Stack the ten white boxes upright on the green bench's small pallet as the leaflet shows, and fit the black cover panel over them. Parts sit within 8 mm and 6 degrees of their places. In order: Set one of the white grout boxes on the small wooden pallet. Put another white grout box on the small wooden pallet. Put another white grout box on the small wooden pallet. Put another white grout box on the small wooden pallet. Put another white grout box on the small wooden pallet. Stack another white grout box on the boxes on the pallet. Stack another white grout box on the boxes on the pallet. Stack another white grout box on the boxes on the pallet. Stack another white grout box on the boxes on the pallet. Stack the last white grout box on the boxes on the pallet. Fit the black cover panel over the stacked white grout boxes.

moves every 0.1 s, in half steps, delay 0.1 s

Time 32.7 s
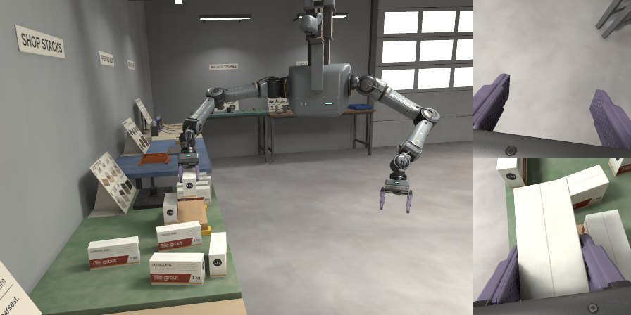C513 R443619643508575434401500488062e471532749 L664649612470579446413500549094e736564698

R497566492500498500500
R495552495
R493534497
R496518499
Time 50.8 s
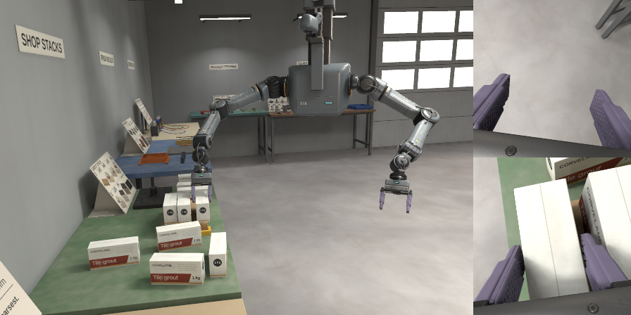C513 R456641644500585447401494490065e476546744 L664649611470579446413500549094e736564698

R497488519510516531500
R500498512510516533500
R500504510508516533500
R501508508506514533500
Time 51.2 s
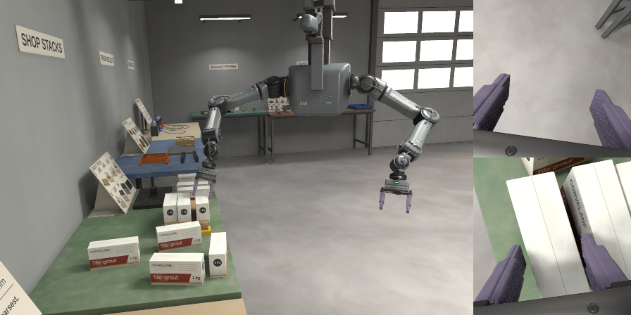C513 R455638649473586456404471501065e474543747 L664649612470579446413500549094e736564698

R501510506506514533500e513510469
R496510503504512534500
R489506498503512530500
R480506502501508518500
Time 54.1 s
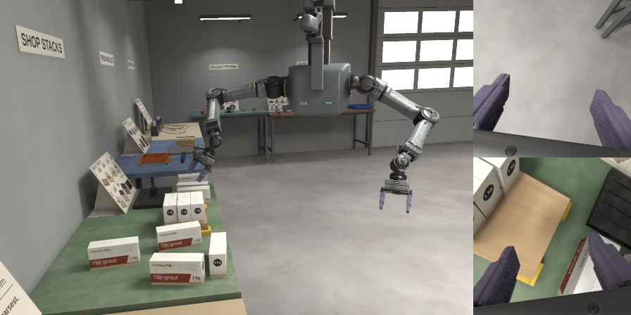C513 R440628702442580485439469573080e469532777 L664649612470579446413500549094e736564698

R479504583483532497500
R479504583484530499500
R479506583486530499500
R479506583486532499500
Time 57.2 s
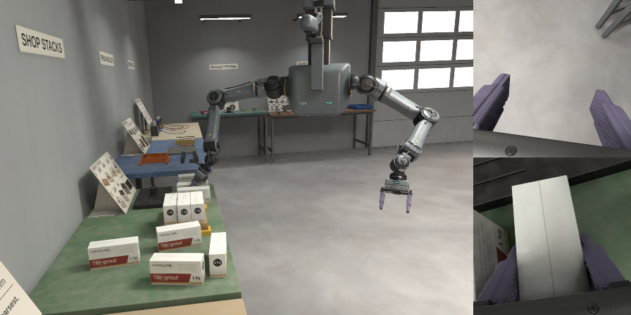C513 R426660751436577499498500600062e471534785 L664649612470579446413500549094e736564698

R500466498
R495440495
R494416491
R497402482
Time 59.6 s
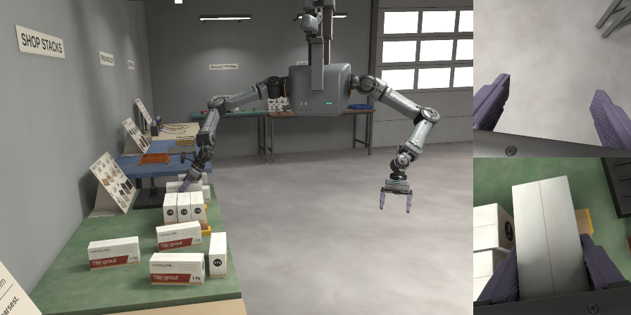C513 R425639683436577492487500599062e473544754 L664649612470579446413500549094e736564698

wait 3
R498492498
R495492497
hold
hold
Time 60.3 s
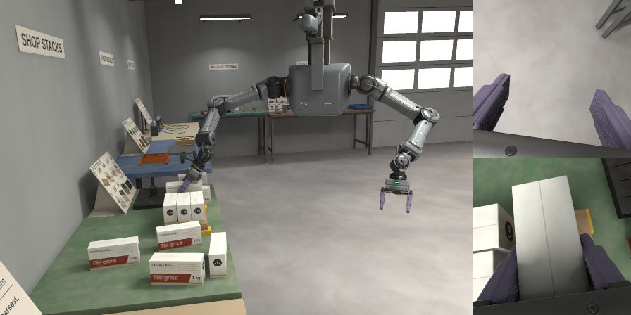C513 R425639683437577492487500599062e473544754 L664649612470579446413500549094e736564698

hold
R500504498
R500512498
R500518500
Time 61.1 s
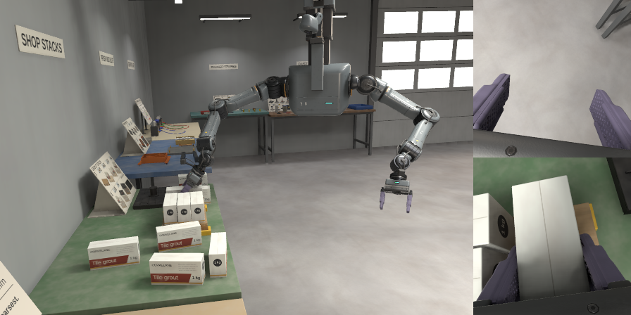C513 R425646682437577492487500599062e474547752 L664649612470579446413500549094e736564698

R498500498500500500500
hold
hold
hold
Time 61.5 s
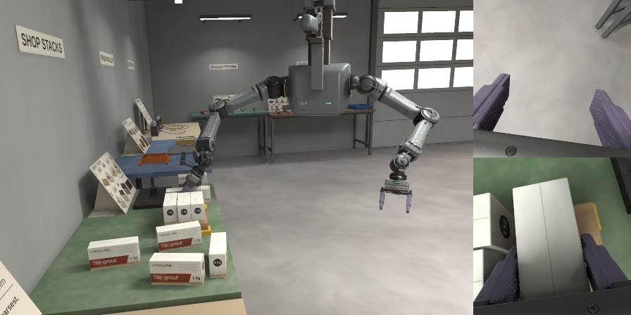C513 R424646682437577492487500599065e475548751 L664649612470579446413500549094e736564698

hold
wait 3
R502500500
R504500501
hold
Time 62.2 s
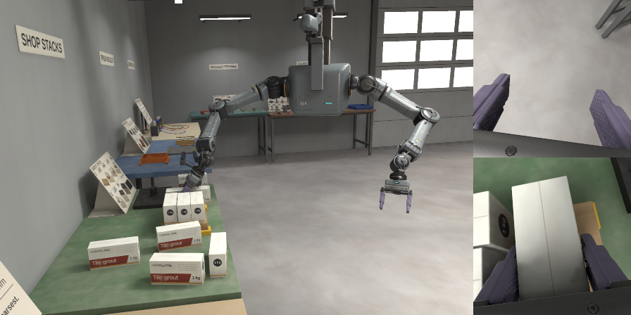C513 R425647682437577492487500599065e475548751 L664649612470579446413500549094e736564698

hold
hold
R502486500499498486500
R504470501499496474500
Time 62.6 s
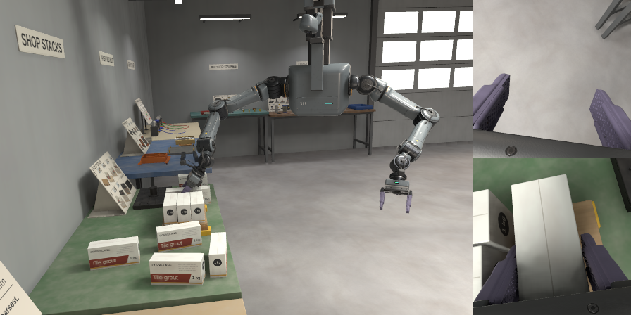C513 R426647682438578492487500599065e475548751 L664649612470579446413500549094e736564698

R504460501489492476500
R508462501478486480500
R513476504474484480500
R513488504472484481500
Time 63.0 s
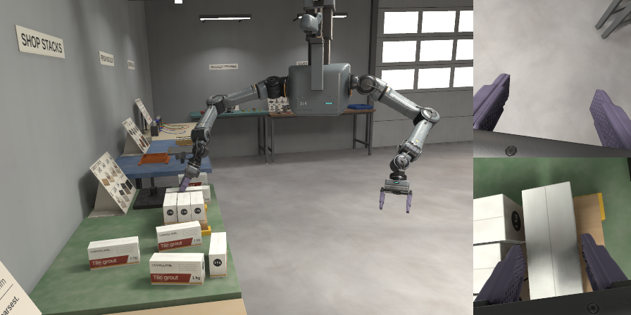C513 R427639682454586478480514597065e471541760 L664649612470579446413500549094e736564698

R510498500470484483500
R508504501468484483500
R507510503468484483500
R505510503469486485500
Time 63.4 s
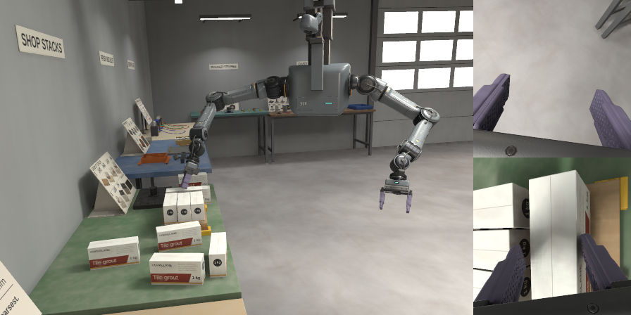C513 R429638682469584455472538588065e470537772 L664649612470579446413500549094e736564698

R503510495467486488500
R504508487470488489500
R506506477480492493500
R508504466
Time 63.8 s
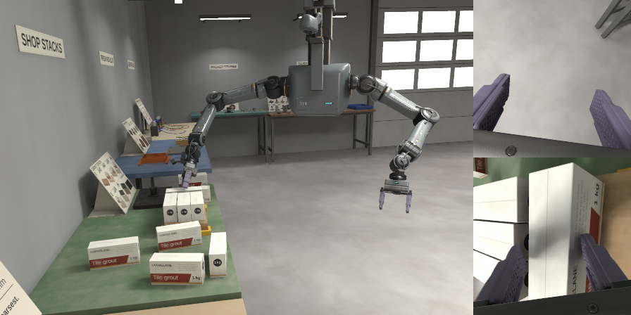C513 R429640682481574435469558575065e470538776 L664649612470579446413500549094e736564698

R506500466
R503498473
hold
hold
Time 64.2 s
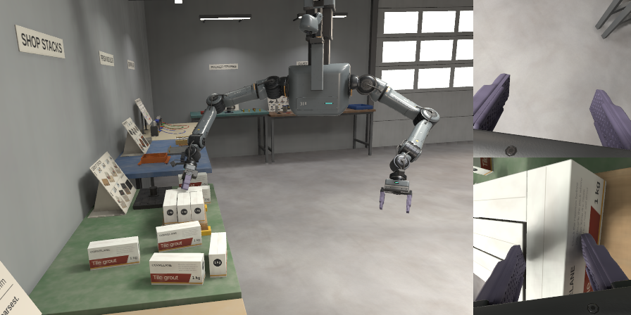C513 R430641677482573435469559575066e471540773 L664649612470579446413500549094e736564698

R502498489
hold
R502496491
R498490498
R495484505
R496476509500500502500
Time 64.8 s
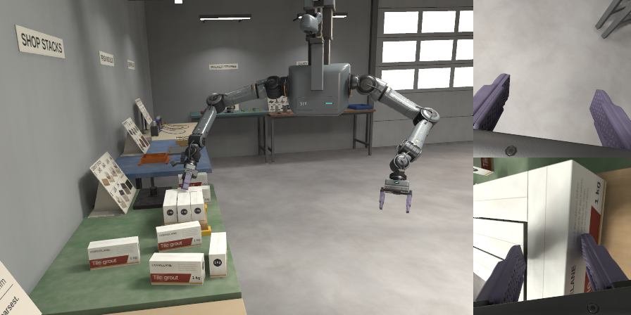C513 R430640677482573434469559574066e471540774 L664649612470579446413500549094e736564698

R497470515503502504500
R500476531509508506500
R500490553516514511515
R500500567519516517500
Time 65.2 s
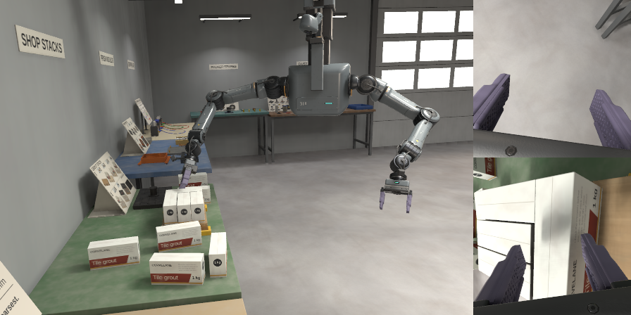C513 R430634681478575437469556577065e470535778 L664649612470579446413500549094e736564698

R502506577524518520500
R502510579526518520500
R502510579526518518500
R503512581526518518500
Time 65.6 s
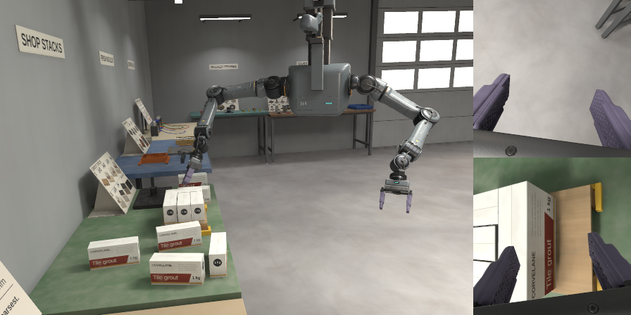C513 R430635697460580455473537589080e470529785 L664649612470579446413500549094e736564698

R503512581528518519500
R502514577528516517500
R503516573525514516500
R503522562521512512500
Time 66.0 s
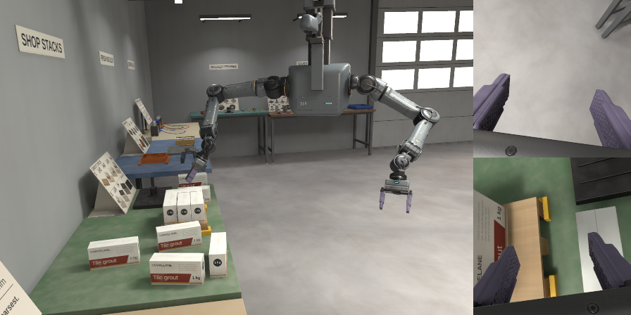C513 R431638717443579480483512598080e471528787 L664649612470579446413500549094e736564698

R503528548518510509500
R501528530511506506500
R501522514505502503500
R501514504
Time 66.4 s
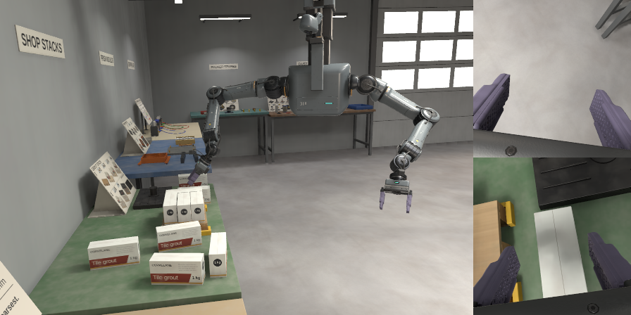C513 R431643726437577492489501599080e471531785 L664649612470579446413500549094e736564698

R500504500
hold
hold
hold
hold
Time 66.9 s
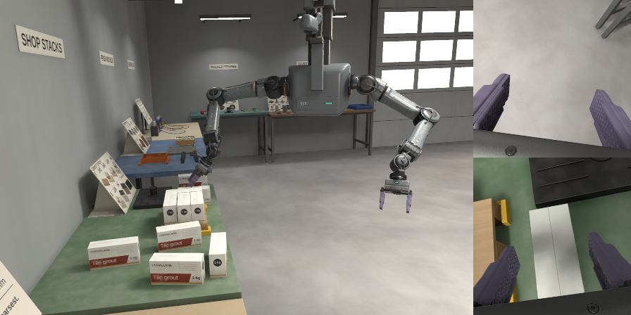C513 R431645727437577493489500599080e471532784 L664649612470579446413500549094e736564698

hold
hold
R498500498
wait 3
R502518502
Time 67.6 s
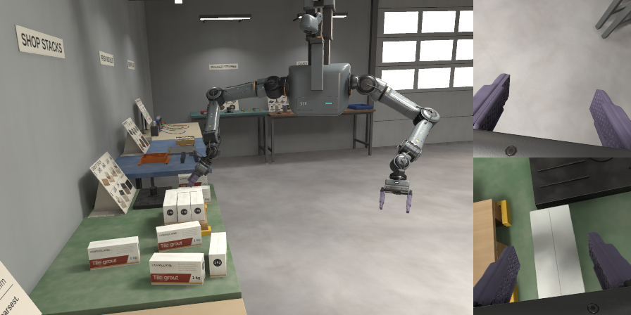C513 R431645727437577493489500599080e471532784 L664649612470579446413500549094e736564698

R502536502
R502550502
R500554500502502500500e501530471
R500546500
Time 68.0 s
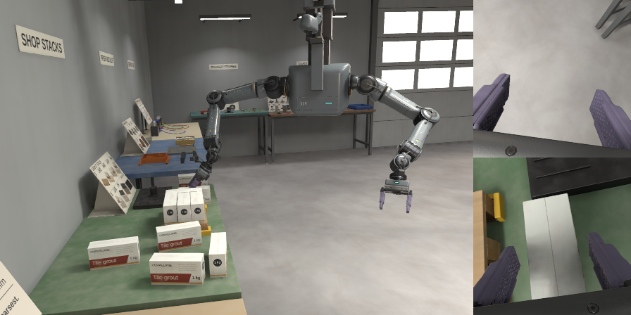C513 R431653727437577493489500599080e471536782 L664649612470579446413500549094e736564698

R499530496500500500469
R500520502
R500512502
hold
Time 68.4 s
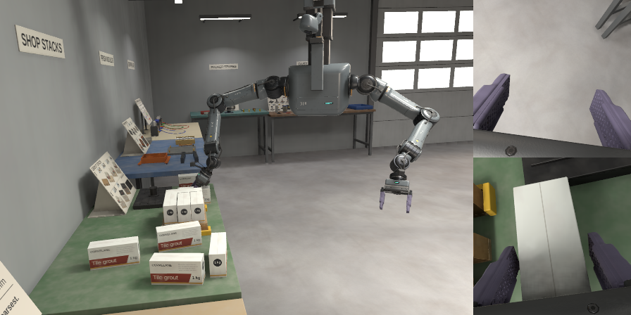C513 R431660727437577494489499599080e471541777 L664649612470579446413500549094e736564698

hold
hold
hold
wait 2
R500484500
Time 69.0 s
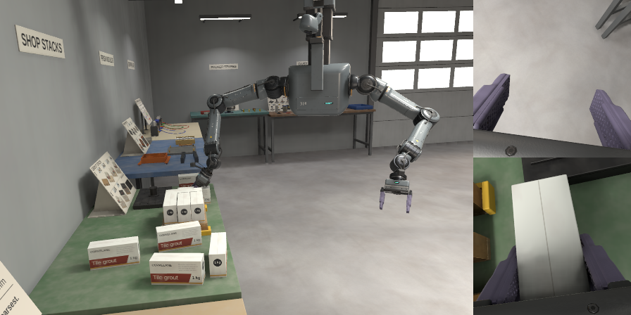C513 R431660727437577494489499599062e471541777 L664649612470579446413500549094e736564698

R500464498
R492436491498500500500
R489414482
R484412456
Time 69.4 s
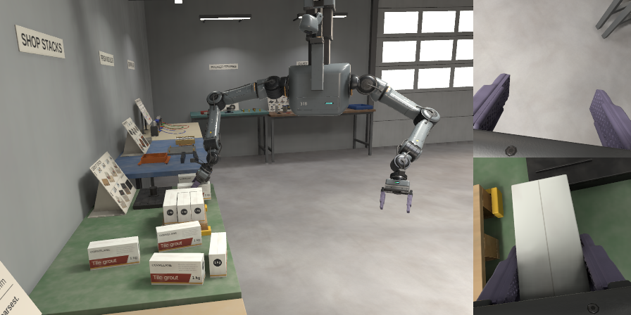C513 R432652726438578493489500599062e471537780 L664649612470579446413500549094e736564698

R477426431
R474452413498498502500
R473474409
R477488421500498500500
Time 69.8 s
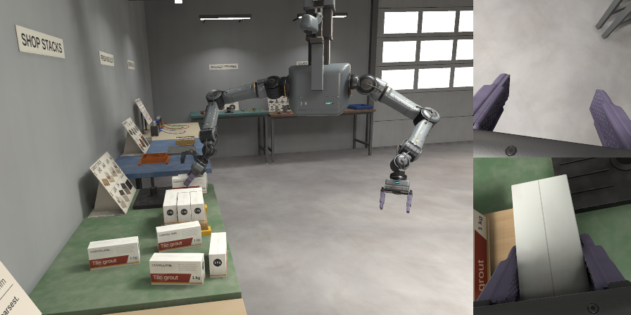C513 R427640711437577493488500599062e470535778 L664649612470579446413500549094e736564698

R482492434
R488492455
R493492471
R494492487
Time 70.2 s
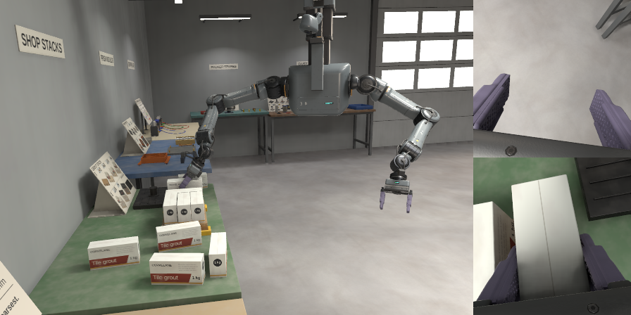C513 R424639698437578492487499599062e471541768 L664649612470579446413500549094e736564698

hold
hold
R500494498
R500496498
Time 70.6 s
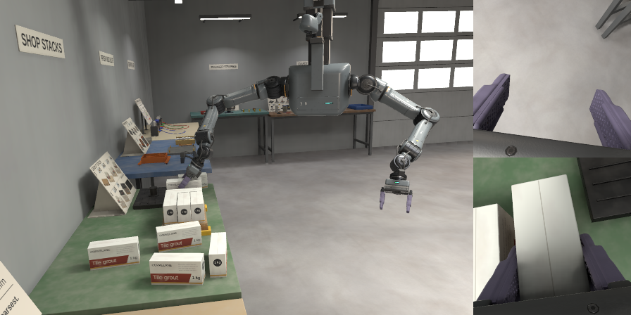C513 R423639697437578492487500599062e471541767 L664649612470579446413500549094e736564698

R500502498
R498512498498498500500
R500518498
R500518498
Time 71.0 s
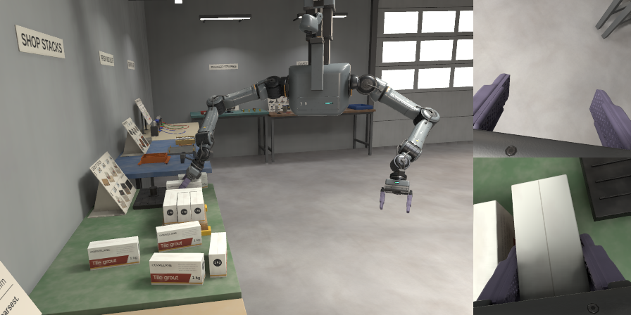C513 R423642697437577491487500599062e471542766 L664649612470579446413500549094e736564698

R499516494
R499518492500500500514
R499510494500500500503
hold
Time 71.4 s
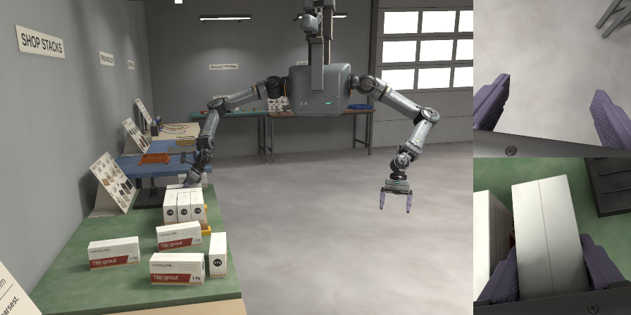C513 R423647696437577491487500599063e472545764 L664649612470579446413500549094e736564698

R500500500500500500500
hold
hold
hold
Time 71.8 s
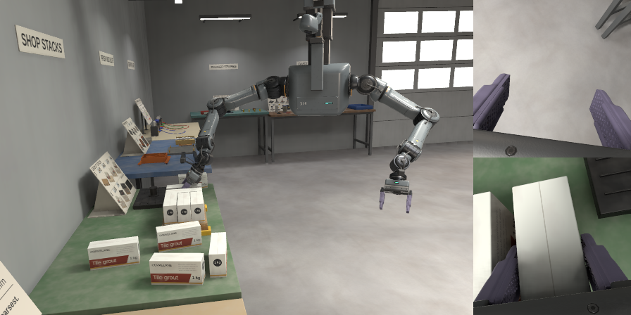C513 R423646696437577491487500599065e472545764 L664649612470579446413500549094e736564698

hold
hold
R504486499501498486500
R508470501499496474500
R509460502489492476500
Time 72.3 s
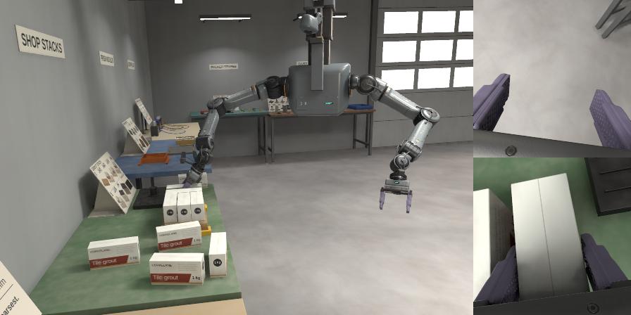C513 R424646696441580491486500599065e472544764 L664649612470579446413500549094e736564698

R515462503480486479500
R519474505474484480500
R519488503472484481500
R516498501470484483500
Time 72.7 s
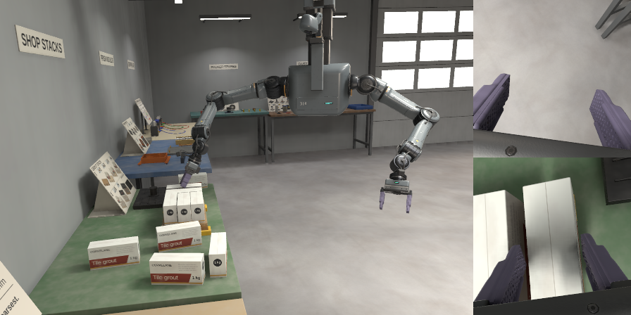C513 R427638696456586476479516596065e470535775 L664649612470579446413500549094e736564698

R513504504468484483500
R509508504468484483500
R504510501469486485500
R503510495469488487500
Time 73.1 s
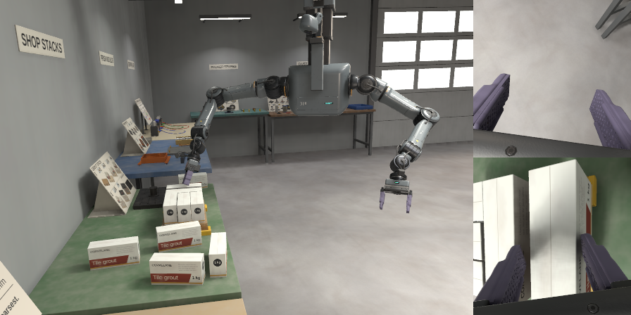C513 R429638697471583452471541587065e470531783 L664649612470579446413500549094e736564698

R504508491470488489500
R507506480480492493500
R505502471
R504498469
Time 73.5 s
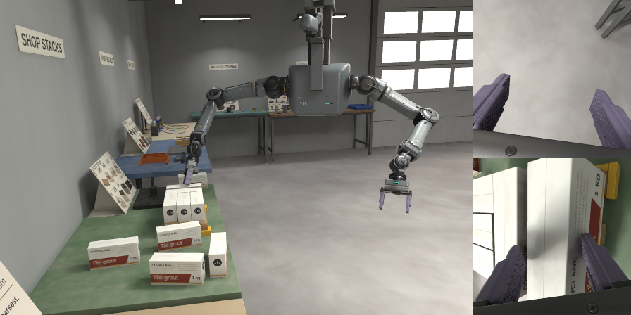C513 R430640696482574435469558575066e471533784 L664649612470579446413500549094e736564698

R502500477
R500500488
hold
R501498494
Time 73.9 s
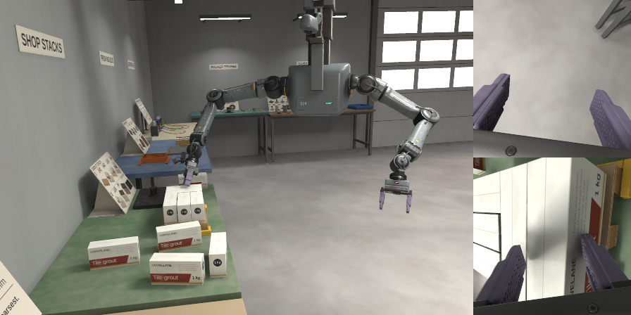C513 R431640692482574435469559575066e471534782 L664649612470579446413500549094e736564698

R501498494498500500500
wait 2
R496492503 L506484497500500500486
R494484509 L515468493500498500500
R496478511 L534458488500496500500
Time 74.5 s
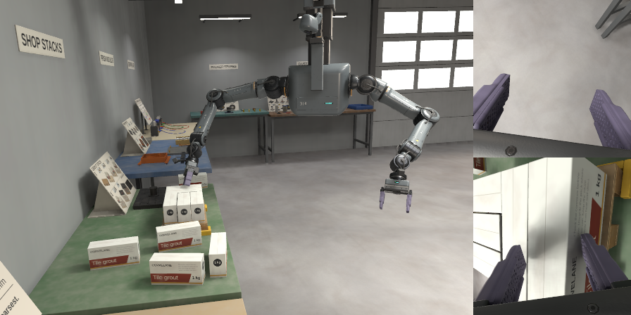C513 R430639692482573434468559574065e471534783 L664648612470579446413500549094e736563698

R499468504 L554456484500494500500
R499452494503496504500 L575454476500492500500
R497436486505490505515 L588456470500490500500
R494422479510484508500 L594458469500488500500
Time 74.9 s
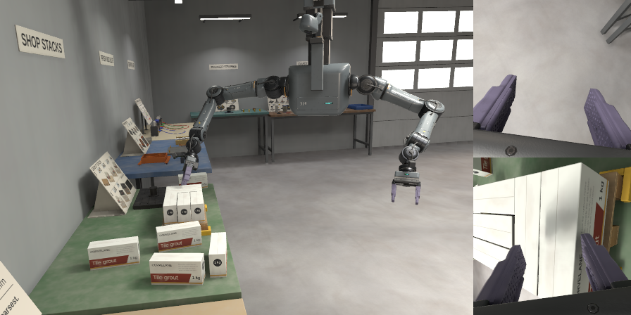C513 R430632693482573434467558574065e471529786 L676638608473579445410500544080e742553698

R493416471515480514500 L594460469500488500500
R494418465515476516500 L594460469500490500500
R493424463513474516500 L594460469500490500500
R493428463513474518500 L592462471500490500500
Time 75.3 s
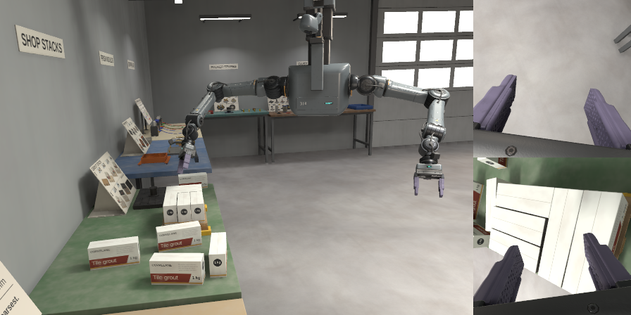C513 R428612686485578439448546572080e470523787 L699628600478579442407500536080e748535698

R491430463512474520500 L584464472500490500500
R491432461510474519500 L571470477500490500500
R491434463510474519500 L558476481500492500500
R491434463508474521500 L540482487
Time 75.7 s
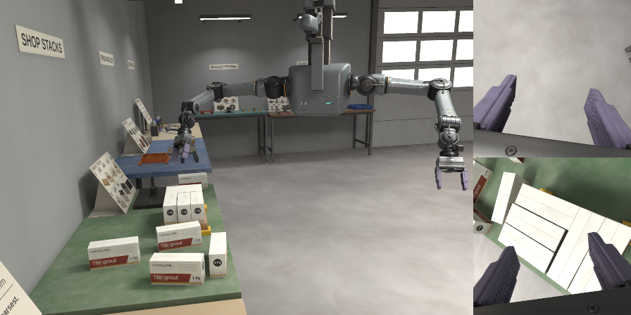C513 R427598678485580443431533564080e470524783 L715621595482579441404500529080e749527698

R493434463508474521500 L525488491500498500500
R491434463506474521500e493498463 L514496497
R491434461504474520500e495492460
R492438465504476520500 L500500500
